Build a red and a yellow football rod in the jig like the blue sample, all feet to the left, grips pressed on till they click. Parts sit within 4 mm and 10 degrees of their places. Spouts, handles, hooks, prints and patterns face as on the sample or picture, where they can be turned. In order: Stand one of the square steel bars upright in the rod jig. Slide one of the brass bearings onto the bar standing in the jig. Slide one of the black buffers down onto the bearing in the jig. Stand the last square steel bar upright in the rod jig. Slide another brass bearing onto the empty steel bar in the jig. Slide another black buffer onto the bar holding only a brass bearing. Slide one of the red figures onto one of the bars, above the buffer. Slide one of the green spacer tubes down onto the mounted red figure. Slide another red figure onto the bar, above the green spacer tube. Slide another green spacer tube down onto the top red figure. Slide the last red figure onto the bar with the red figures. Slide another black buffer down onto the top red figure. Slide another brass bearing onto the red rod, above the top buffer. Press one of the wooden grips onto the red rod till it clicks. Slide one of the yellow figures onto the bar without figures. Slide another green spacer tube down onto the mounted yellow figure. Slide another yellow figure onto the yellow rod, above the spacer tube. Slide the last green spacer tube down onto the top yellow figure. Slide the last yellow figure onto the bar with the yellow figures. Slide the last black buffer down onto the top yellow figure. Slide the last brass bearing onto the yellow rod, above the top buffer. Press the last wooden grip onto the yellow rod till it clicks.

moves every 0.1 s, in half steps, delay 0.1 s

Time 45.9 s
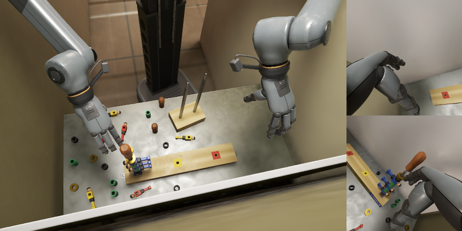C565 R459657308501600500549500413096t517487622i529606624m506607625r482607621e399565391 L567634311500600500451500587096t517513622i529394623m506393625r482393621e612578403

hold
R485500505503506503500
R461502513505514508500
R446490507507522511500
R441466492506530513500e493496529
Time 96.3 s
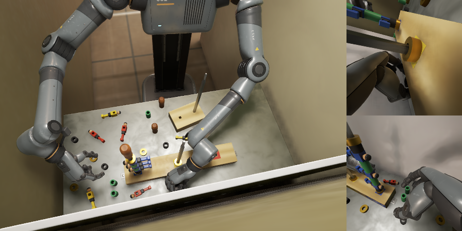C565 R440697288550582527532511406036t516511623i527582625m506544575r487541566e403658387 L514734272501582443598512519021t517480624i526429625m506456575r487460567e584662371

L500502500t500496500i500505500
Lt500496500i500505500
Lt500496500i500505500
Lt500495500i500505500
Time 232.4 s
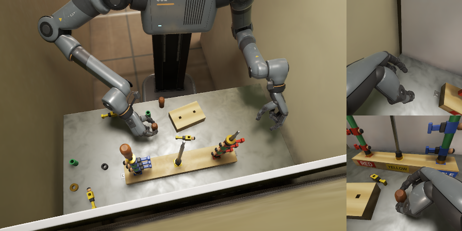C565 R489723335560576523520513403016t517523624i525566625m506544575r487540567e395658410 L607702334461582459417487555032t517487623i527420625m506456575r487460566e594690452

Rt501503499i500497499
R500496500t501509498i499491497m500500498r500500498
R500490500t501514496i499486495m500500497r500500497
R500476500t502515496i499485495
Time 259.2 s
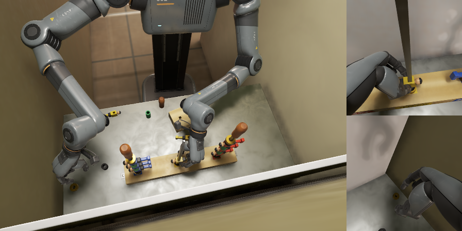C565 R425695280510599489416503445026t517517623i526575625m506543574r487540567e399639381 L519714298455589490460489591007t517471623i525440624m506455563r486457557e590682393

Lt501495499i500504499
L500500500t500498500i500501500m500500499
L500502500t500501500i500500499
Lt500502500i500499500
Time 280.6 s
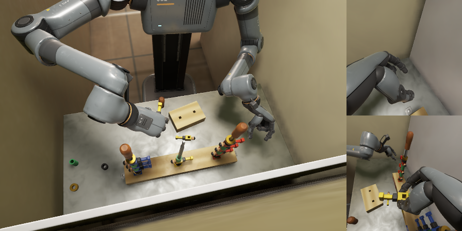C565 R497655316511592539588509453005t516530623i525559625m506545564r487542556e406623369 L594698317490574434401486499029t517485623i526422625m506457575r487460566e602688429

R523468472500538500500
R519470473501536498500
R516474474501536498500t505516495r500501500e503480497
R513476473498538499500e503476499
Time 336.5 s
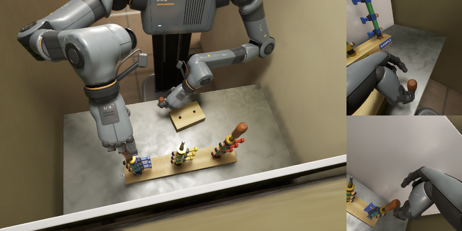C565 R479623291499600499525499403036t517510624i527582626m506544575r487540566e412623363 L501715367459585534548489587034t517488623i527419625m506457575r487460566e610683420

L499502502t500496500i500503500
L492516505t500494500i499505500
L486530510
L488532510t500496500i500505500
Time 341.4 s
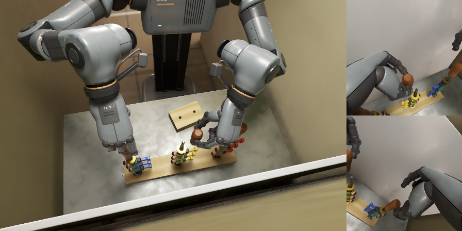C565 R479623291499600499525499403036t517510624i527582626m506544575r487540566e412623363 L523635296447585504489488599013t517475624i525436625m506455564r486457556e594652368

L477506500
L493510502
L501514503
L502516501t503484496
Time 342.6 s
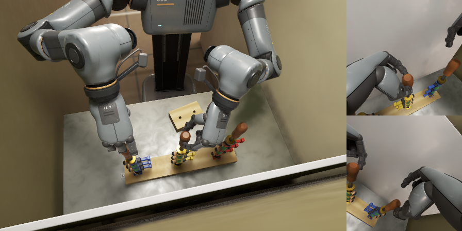C565 R479623291499600499525499403036t517510624i527582626m506544575r487540566e412623363 L517640296447585504489488599012t517475623i525436625m506455564r486457556e592654368

L500520500t506462484i497536480m500499500
L502518501t508462484i497536481e509504505
L502518501t510463484m500500499r500500499
L501518498
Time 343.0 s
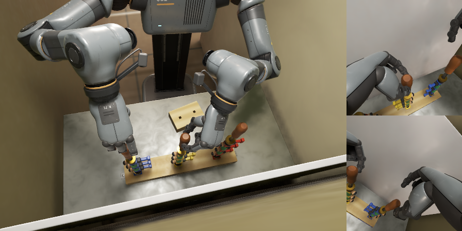C565 R479623291499600499525499403036t517510624i527582626m506544575r487540566e412623363 L517644296447585504489489599011t513473623i525437625m506455564r486457557e593656369

hold
hold
hold
L501508498
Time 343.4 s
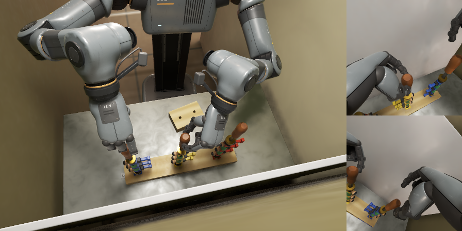C565 R479623291499600499525499403036t517510624i527582626m506544575r487540566e412623363 L517644296447585504489489599011t515473623i525436625m506455563r486457556e593656370

L501502498
L499498497
L499494497
L500494500i497537479
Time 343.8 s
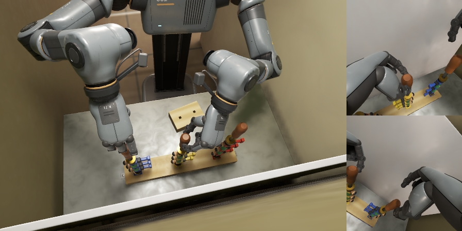C565 R479623291499600499525499403036t517510624i527582626m506544575r487540566e412623363 L517644296447585504489488599010t514473623i525436625m506455563r486457556e593655369

hold
hold
hold
L502500501t510464484
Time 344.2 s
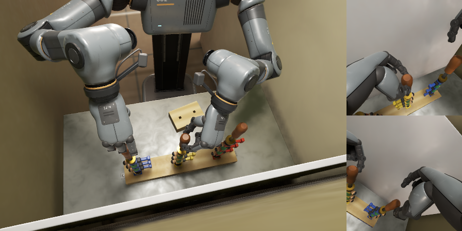C565 R479623291499600499525499403036t517510624i527582626m506544575r487540566e412623363 L517643296447585504489488599010t514473623i525436625m506455563r486457556e593655369

L502504501
L502504501
hold
hold
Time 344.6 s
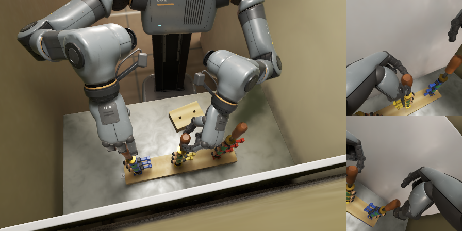C565 R479623291499600499525499403036t517510624i527582626m506544575r487540566e412623363 L517644296447585504489488599010t515473623i525436625m506455563r486457556e593655369

Lt511464484
Lt508472490i497530486
L500502500t503490498i499511497
L500504500t499500500i500499500
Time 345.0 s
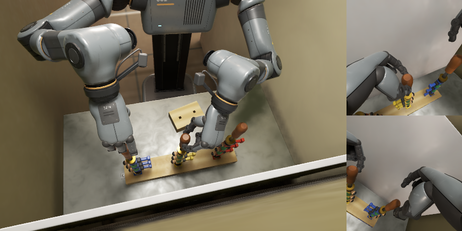C565 R479623291499600499525499403036t517510624i527582626m506544575r487540566e412623363 L517644296447585504489488599011t515473623i525436625m506455563r486457556e593655369

Lt499501500i500499500
Lt499501500i500498500
L500502500t500502500i500498500
L500498500t501505500i501495500m500500502r500501502
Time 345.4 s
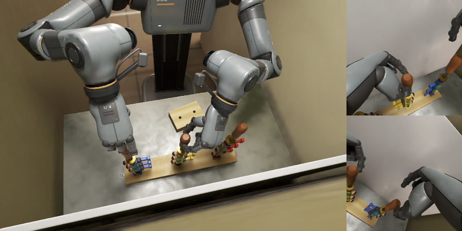C565 R479623291499600499525499403036t517510624i527582626m506544575r487540566e412623363 L517644296447585504489488599015t514476623i525433625m506455563r486457556e593656369

L500486500t502510500i501490500m500501506r500501505
L504472501t502513500i501487500m500502507r500502507
L515454510t501509500m500501507r500502506
L530442522m500500506r500501505
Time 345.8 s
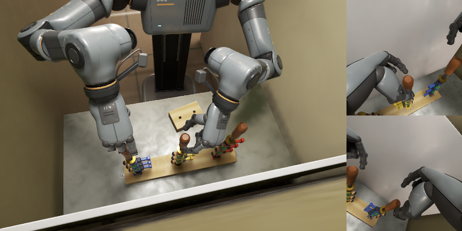C565 R479623291499600499525499403036t517510624i527582626m506544575r487540566e412623363 L518640296447585504489488599030t516486623i526422626m506457569r487459562e593654369

L546450547r500500504
L558468567
L556480566
L542486552m500500501e540500524
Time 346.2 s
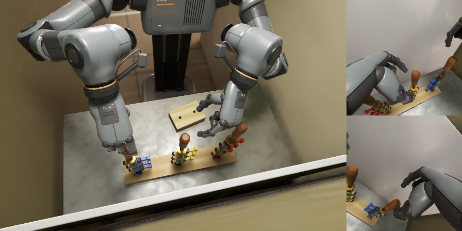C565 R479623291499600499525499403036t517510624i527582626m506544575r487540566e412623363 L528631307447585504489489599035t516489623i527419625m506457574r487460566e598653370

L522492527e529492513
L507498509t501500500
hold
hold
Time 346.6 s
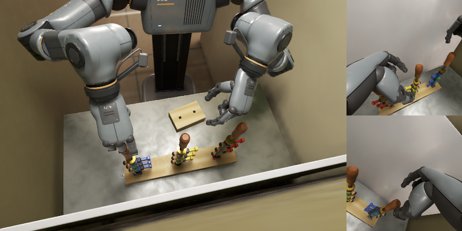C565 R479623291499600499525499403036t517510624i527582626m506544575r487540566e412623363 L532629312447585504489489599035t517489623i527419625m506457575r487460567e604653374

hold
hold
hold
hold
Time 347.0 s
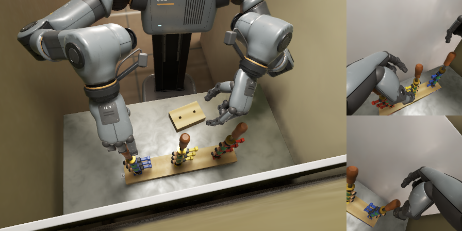C565 R479623291499600499525499403036t517510624i527582626m506544575r487540566e412623363 L532629312447585504489488599035t517489623i527419625m506457575r487460567e604653374

hold
hold
hold
hold
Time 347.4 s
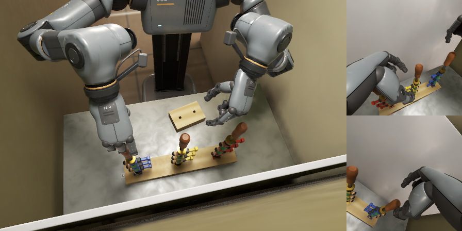C565 R479623291499600499525499403036t517510624i527582626m506544575r487540566e412623363 L532629312447585504489488599035t517489623i527419625m506457575r487460567e604653374

done
